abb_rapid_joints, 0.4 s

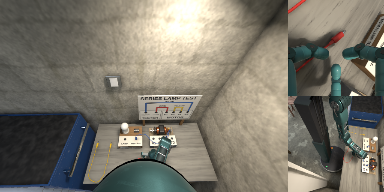R joints 25 6 66 5 -107 -54, 323 -8 38, 14 59 -80, 93 21 31, 28, tips 0 -23 136, 19 11 136, -19 11 136. Torso joints 841. Base. Camera 109 0 955, 67 1 -74, 1 -100 0
MoveAbsJ [24.9,5.6,66.2,4.9,-107.2,-54.3], vmax, fine, tool0;
g_MoveTo 27.7;
Set_thumb [0.0,-22.6,136.0];
Set_index [18.6,10.8,136.4];
Set_middle [-19.3,11.1,136.4];
Set_torso [841.2];
Set_base [0.0,0.0,0.0];

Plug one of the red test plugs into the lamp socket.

MoveAbsJ [25.8,6.2,64.2,5.3,-106.7,-54.4], vmax, fine, tool0;
g_MoveTo 28.2;
Set_thumb [0.0,-23.1,136.9];
Set_index [18.2,11.0,136.4];
Set_middle [-19.0,11.0,136.2];
